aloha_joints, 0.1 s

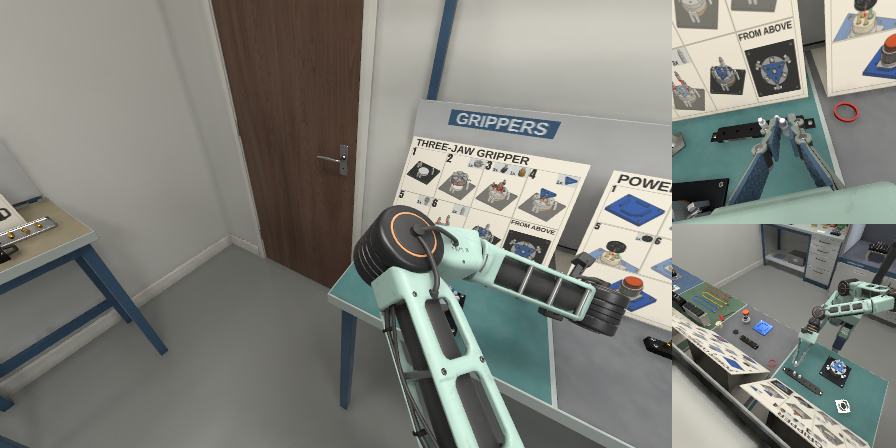R joints -53 64 -80 124 -50 -61 -97, 640 -28 85, 78 6 -62, 8 -100 2, 14. Torso joints 334. Base. Camera -5 180 606, 70 41 -59, 51 -86 0
[-0.926, 1.125, -1.395, 2.161, -0.867, -1.061, -1.692, 0.10, 0.334, 0.000, 0.000, 0.000]

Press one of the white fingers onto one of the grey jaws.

[-0.939, 1.082, -1.421, 2.227, -0.913, -1.206, -1.827, 0.00, 0.334, 0.000, 0.000, 0.000]
